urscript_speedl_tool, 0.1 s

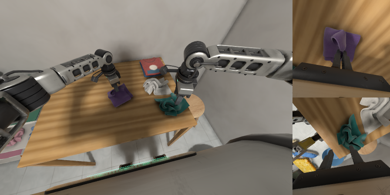R 143 372 264, 0 100 0, 12 0 99, 51. L -186 467 392, 3 100 -6, -54 7 84, 7. Base. Head -12 55. Camera 542, 0 82 57, 100 0 0

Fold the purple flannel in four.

speedl(in_tool([0.000, 0.000, 0.000, 0.00, 0.00, 0.00]), a=5) # right
rq_move(138) # right
speedl(in_tool([0.001, 0.040, 0.057, 0.00, 0.00, 0.00]), a=5) # left
rq_move(240) # left
set_base([0.000, 0.000, 0.00])
set_head([0.00, 0.00])
